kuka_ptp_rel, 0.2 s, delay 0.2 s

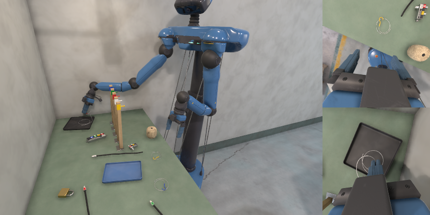R joints 28 38 55 18 -69 -38, 687 -473 87, 48 6 -88, 12 -99 0, 2. L joints 0 -19 143 0 -112 0, 329 216 149, 22 0 -98, 0 -100 0, 94. Torso joints 730. Base. Camera 926 837 700, -56 -71 -42, -80 60 5

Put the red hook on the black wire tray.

R: PTP_REL {A1 0.11, A2 0.28, A3 -0.61, A4 0.27, A5 0.05, A6 -0.36}
R: GRIP(0.2)
L: PTP_REL {A1 -0.10, A2 0.06, A3 -0.04, A4 -0.04, A5 -0.04, A6 0.08}
